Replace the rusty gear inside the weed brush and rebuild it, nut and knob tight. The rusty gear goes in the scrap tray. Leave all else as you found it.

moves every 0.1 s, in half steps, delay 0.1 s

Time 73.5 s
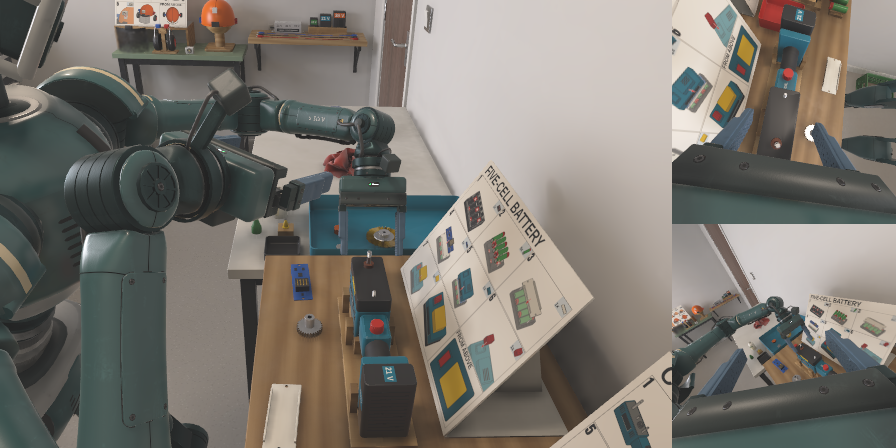C531 R486560383543526587588512453110e464607293 L521625435503582443400500495082e459590509

L503550500
L501560499500498500500
L501554499
L500542500
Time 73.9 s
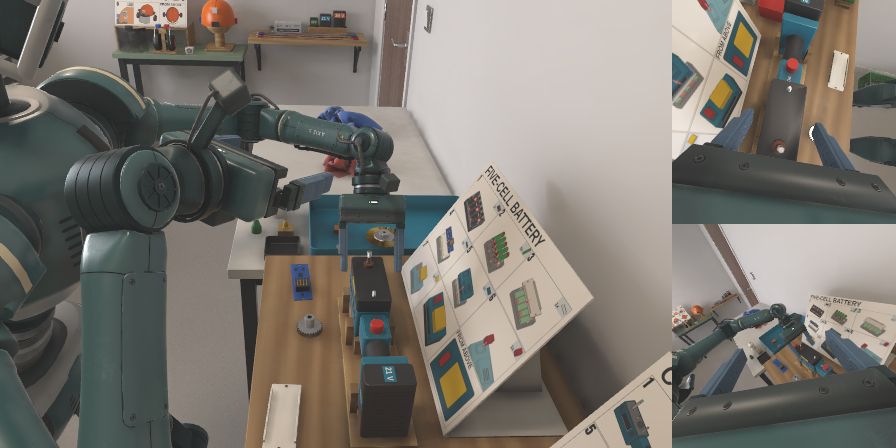C531 R486560383543526587588512453110e464607293 L521637435503583444400500494082e458594509

L500530500
L500516500
hold
hold
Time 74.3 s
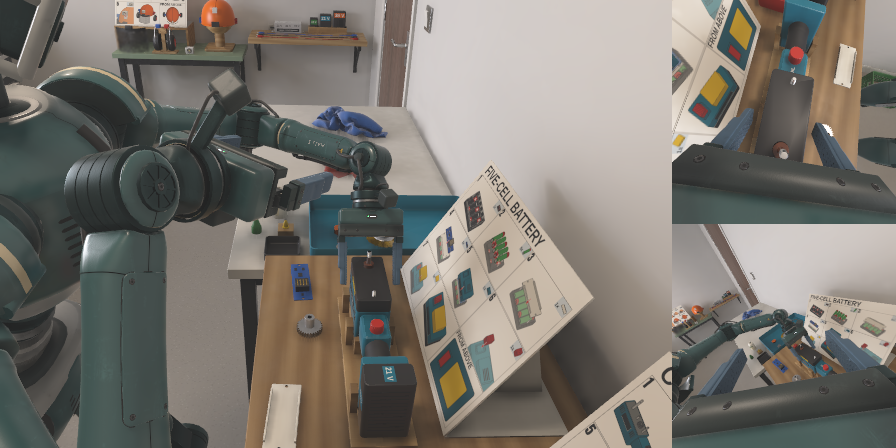C531 R486560383543526587588512453110e464607293 L521641435503583444400500494082e457596508

L500500500500500500460
L500500500500500500460
L500500500500500500460
L500500500500500500460
L500500500500500500460
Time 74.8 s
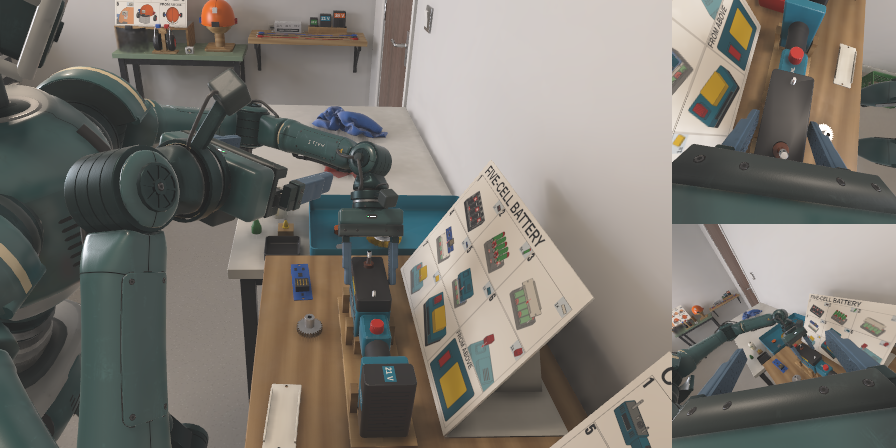C531 R486560383543526587588512453110e464607293 L521641435503583444400500494059e457596508

L500500500500500500490
L500500500500500500490
L500500500500500500490
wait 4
R500500500500500500460 L500476500
R500500500500500500460 L500452500
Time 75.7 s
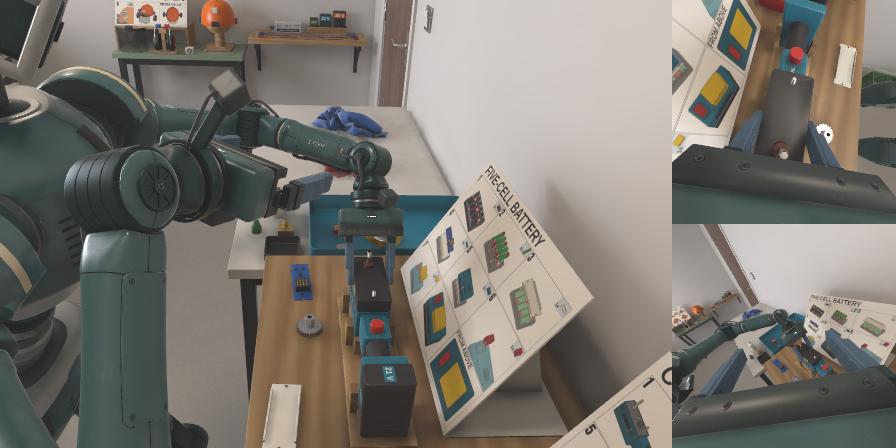C531 R486560383543526587588512453108e464607293 L521639435503583444400500494057e458595509

R500500500500500500460 L501440501
R500500500500500500460 L499442504
R500500500500500500460 L499446516
R500500500500500500460 L498456534
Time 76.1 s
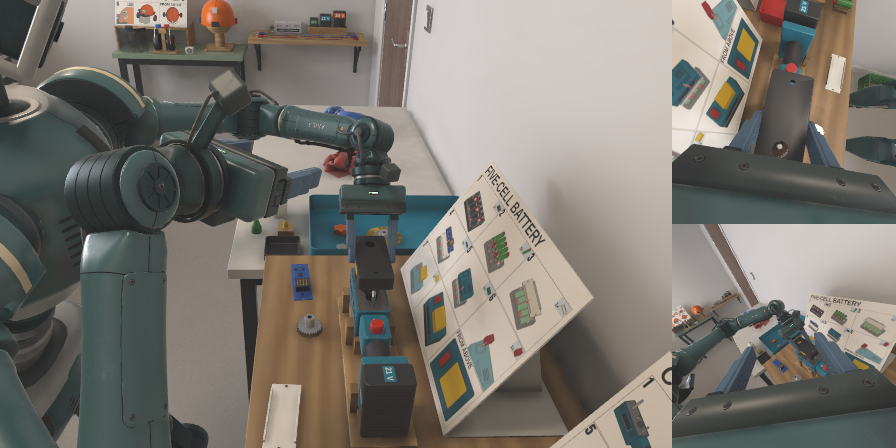C531 R486560383543526587588512453072e464607293 L521626436503583444400500494057e458590510

R500500500500500500460 L497476569
L496490602
L495496620e453486540
L495498623
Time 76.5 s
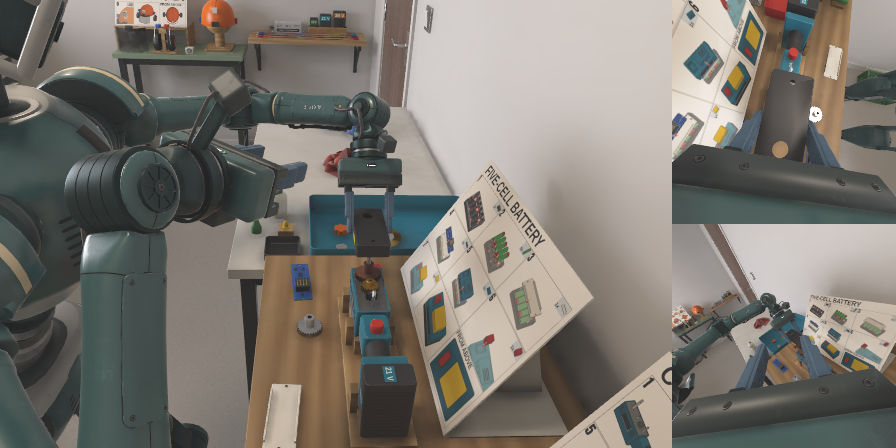C531 R486560383542526587588512453036e464607293 L520623456503582443400500494057e450588517

L495498623
L495498620
L495498615
L495498606
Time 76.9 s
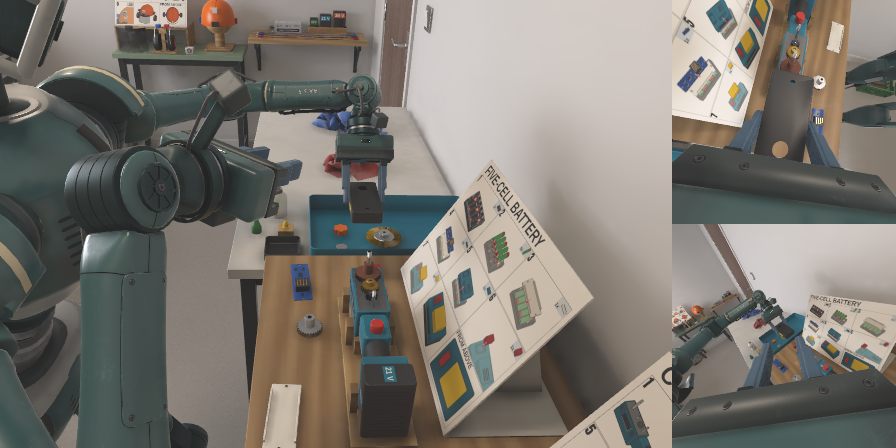C531 R486560383543526587588512453032e464607293 L518622482503582443400500494057e442586522

L497498581
L499498552
L500500525
hold
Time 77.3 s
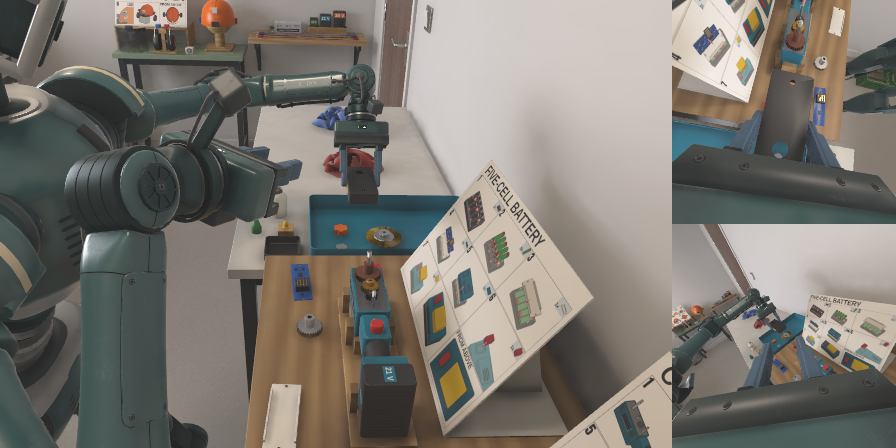C531 R486560383543526587588512453032e464607293 L517622495503582444400500494057e441585523

hold
hold
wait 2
R503500503
R510502510501500504500
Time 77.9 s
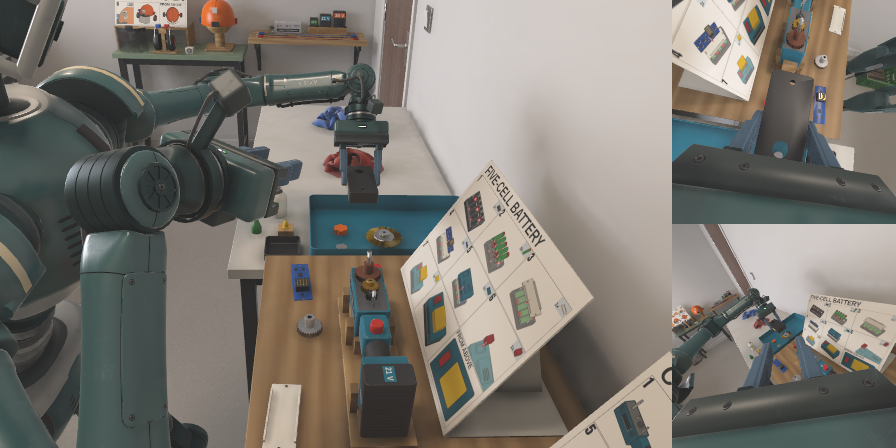C531 R486560383543526587588512453032e464607293 L517622495503583444400500494057e441585523

R523506519503500511500
R536512532502498516500
R546520545500498520500
R552530559499500524500
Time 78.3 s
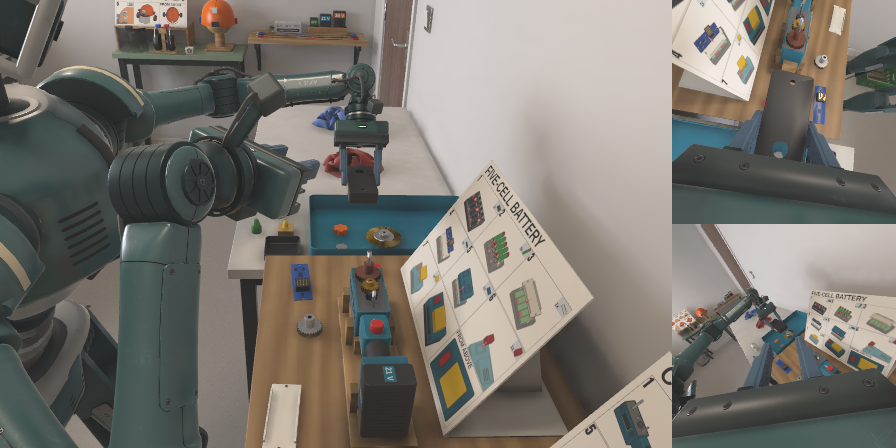C531 R493562390538530587586522455032e469607299 L517622495503583444400500494057e441585523

R558542573495500526500
R558558587491500527500e539490560
R555572598485502527500e539484563
R548586605479504524500e538484570
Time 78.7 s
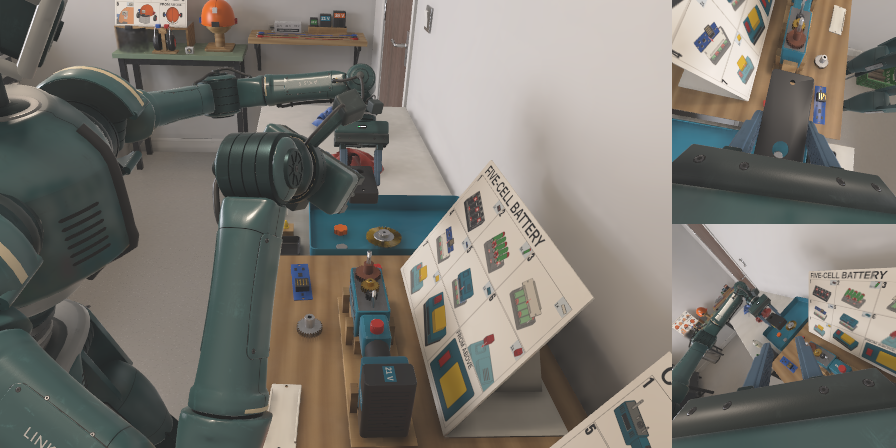C531 R506574408531543585580536452032e477605312 L517622495503583444400500494057e441585523

R541600607473506519500e535480576
R534610603469508515500e531476577
R528614594466508509500e527474579
R524612582465508502500e521472576
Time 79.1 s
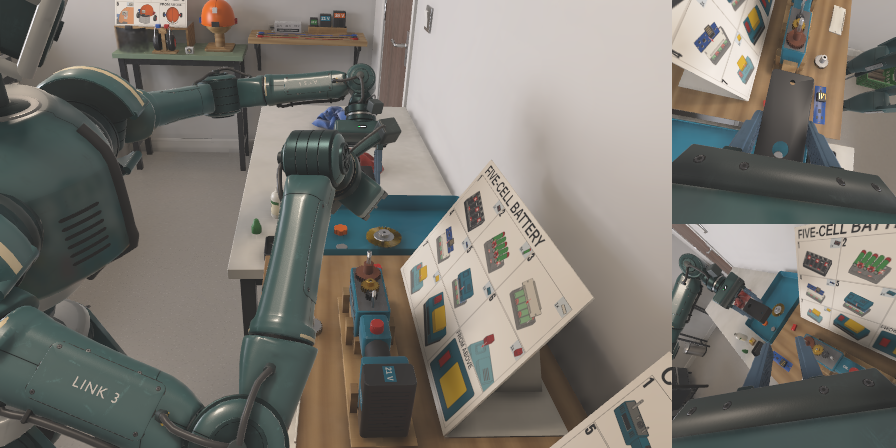C531 R513596430529564572574533441032e484601328 L517622495503583444400500494057e441585523

R522606566465510496500e517470572
R522596549466510492500e512470565
R520584534469508489500e508474555
R520566522474506489500e504482548
